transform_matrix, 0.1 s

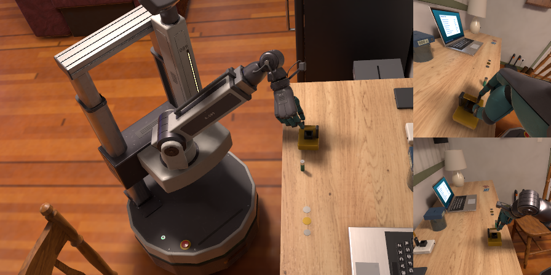R 436 304 102, 32 28 -90, 66 -76 0, 8, tips 15 27 122, 15 66 123, 6 36 86, -9 31 77, -19 32 70. Camera 1198 -440 1336, -58 29 -76, 61 77 -17
matrix: 0.682 0.656 0.323 0.436 0.591 -0.755 0.283 0.304 0.430 -0.002 -0.903 0.102; gripper: 0.008; thumb: 0.015 0.027 0.122; index: 0.015 0.066 0.123; middle: 0.006 0.036 0.086; ring: -0.009 0.031 0.077; little: -0.019 0.032 0.070

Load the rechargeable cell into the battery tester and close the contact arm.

matrix: 0.682 0.656 0.323 0.438 0.591 -0.754 0.285 0.306 0.431 -0.003 -0.903 0.098; gripper: 0.006; thumb: 0.015 0.031 0.122; index: 0.015 0.068 0.123; middle: 0.006 0.036 0.087; ring: -0.009 0.031 0.078; little: -0.018 0.033 0.071
